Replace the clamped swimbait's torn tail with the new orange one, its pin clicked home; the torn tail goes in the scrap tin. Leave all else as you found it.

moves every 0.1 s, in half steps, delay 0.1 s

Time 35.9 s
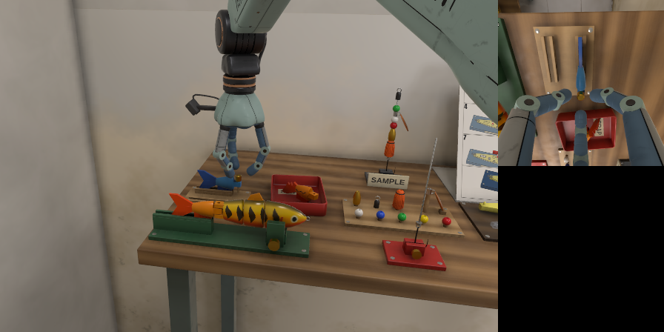C522 R497572426500600500565500576031t500476647i520511646m480511647e522473351

R500516498
R500508500
hold
Rt500502500m502499500
Rt500505500i496498500m505498500
Rt500505500
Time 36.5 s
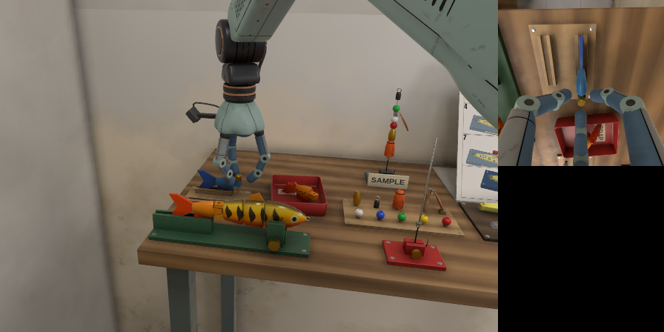C522 R497574426500600501565500576029t500477647i520511646m480511647e521474351

Rt500505500m505497500
Rt500505500i496498500m505497500
Rt500505500i496498500m505497500
Rt500505500i496498500m505497500
Rt500505500i496498500m505497500
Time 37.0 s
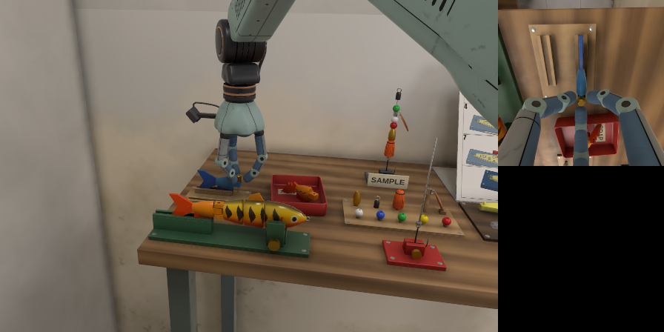C522 R497574426500600501565500576013t500486647i514508646m488507647e521474351

Rt500505500i496497500m505497500
Rt500505500i496497500m505497499
Rt500504498i496497498m506497497
Rt500508495i490494493m512493492
Rt500513492i484491489m517490488
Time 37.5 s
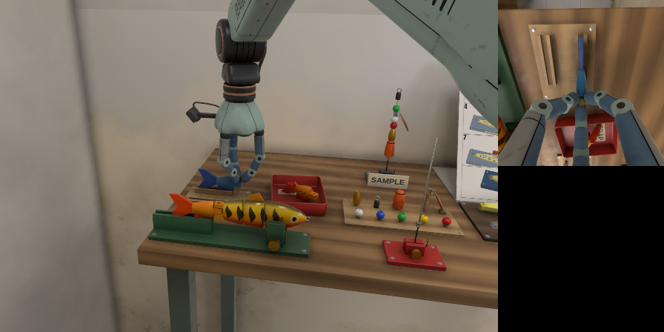C522 R497574426500600501565500576008t500489647i512507647m491506648e521474351

hold
hold
R500480500
R500460500
R500444500
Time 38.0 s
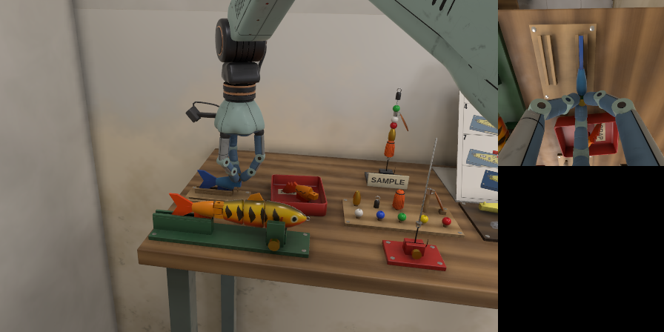C522 R496570426500600501565500576006t500490646i511506646m492505647e522472350

R499438496500498500500
R495434477500488500500
R490438452498478500500
R487460432498470500500
R486486422500464500500
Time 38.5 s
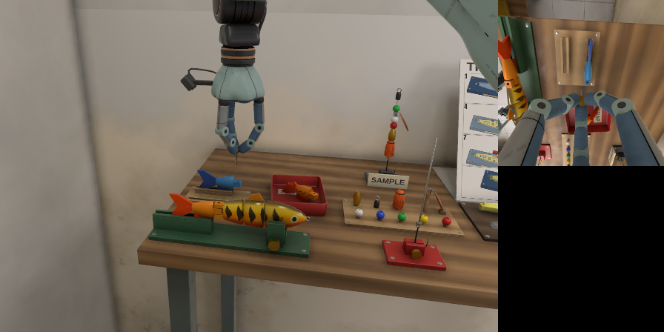C522 R495555417499600501553500585006t500490646i511506646m492505647e522459342

R485498417500462498500
R485500417498464498500
R484502419498466500500
R485504427498468500500
R490516450498478500500
